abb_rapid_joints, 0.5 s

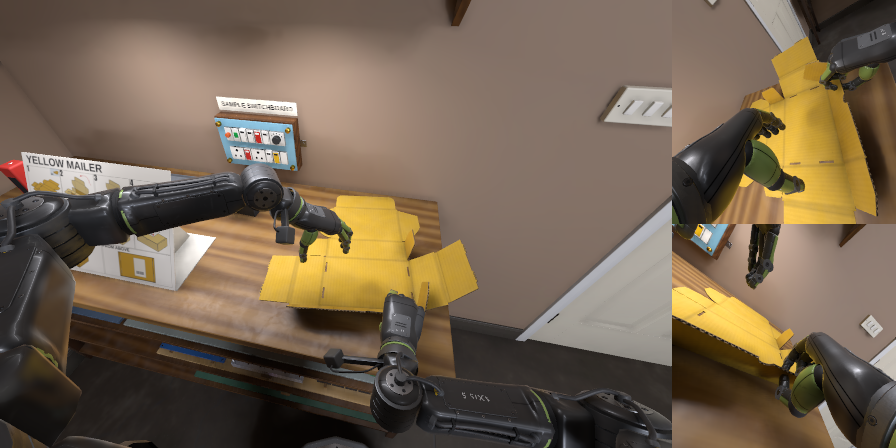R joints 41 26 -92 121 -31 -100 91, 415 -45 41, 55 -4 -84, 83 -7 55, 0, tips 16 36 106, 19 51 108, 6 45 62, -10 43 55, -22 42 51. L joints 81 50 -87 106 85 -51 -5, 481 121 127, 0 1 -100, -51 86 1, 83, tips 15 3 124, 21 -96 126, 4 -96 125, -12 -97 122, -28 -97 106. Torso joints 454. Base. Head 12 43. Camera 104 18 588, 71 15 -69, 20 -98 0
T_ROB_R: MoveAbsJ [40.7,25.8,-92.3,121.2,-30.8,-99.6,91.1], vmax, fine, tool0;
T_ROB_R: g_MoveTo 0.0;
T_ROB_R: Set_thumb [16.4,36.4,105.6];
T_ROB_R: Set_index [19.4,50.6,107.9];
T_ROB_R: Set_middle [6.4,45.1,62.5];
T_ROB_R: Set_ring [-10.1,43.3,55.5];
T_ROB_R: Set_little [-21.9,41.9,50.7];
T_ROB_L: MoveAbsJ [80.7,49.6,-87.0,105.7,85.3,-51.1,-4.6], vmax, fine, tool0;
T_ROB_L: g_MoveTo 83.2;
T_ROB_L: Set_thumb [14.7,2.5,124.5];
T_ROB_L: Set_index [21.1,-95.7,125.5];
T_ROB_L: Set_middle [4.2,-95.7,125.1];
T_ROB_L: Set_ring [-12.5,-96.6,121.6];
T_ROB_L: Set_little [-28.0,-96.9,106.2];
Set_torso [454.4];
Set_base [0.0,0.0,0.0];
Set_head [11.6,43.5];

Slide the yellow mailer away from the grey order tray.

T_ROB_R: MoveAbsJ [38.5,20.6,-89.9,117.4,-32.3,-107.8,91.2], vmax, fine, tool0;
T_ROB_R: g_MoveTo 0.4;
T_ROB_R: Set_thumb [19.9,47.4,99.7];
T_ROB_R: Set_index [21.7,39.3,100.1];
T_ROB_R: Set_middle [6.4,45.1,62.4];
T_ROB_R: Set_ring [-10.2,43.6,55.2];
T_ROB_R: Set_little [-21.3,41.2,50.9];
T_ROB_L: g_MoveTo 83.1;
T_ROB_L: Set_thumb [15.0,1.9,124.5];
T_ROB_L: Set_index [20.6,-95.3,125.4];
T_ROB_L: Set_middle [4.3,-95.6,125.2];
T_ROB_L: Set_ring [-12.5,-96.8,121.7];
T_ROB_L: Set_little [-28.1,-97.4,106.0];
Set_base [-0.1,0.1,0.0];
